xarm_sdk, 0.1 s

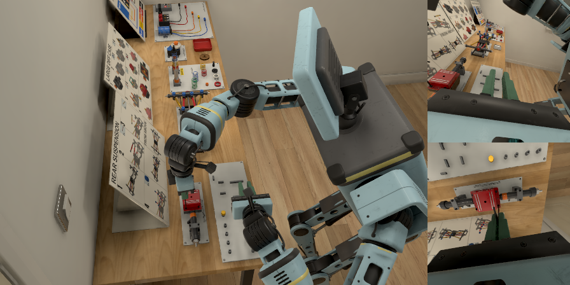R 606 40 153, 0 0 -100, -9 100 0, 2. L 419 57 188, 1 -96 -28, -100 -1 -1, 16. Base. Camera 603 755 1147, -8 -68 -73, -99 12 0
right.set_servo_cartesian([606.0, 40.1, 153.3, 180.0, 0.0, -174.6])
right.set_gripper_position(19)
left.set_servo_cartesian([419.4, 56.8, 188.0, -178.6, -73.8, -90.7])
left.set_gripper_position(125)
base.move(0.0, 0.0, 0.0)

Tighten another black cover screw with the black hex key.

right.set_servo_cartesian([605.7, 41.2, 153.4, 180.0, 0.1, -147.0])
right.set_gripper_position(0)
left.set_servo_cartesian([419.4, 56.6, 188.0, -178.7, -73.8, -90.7])
base.move(0.0, 0.1, 0.0)
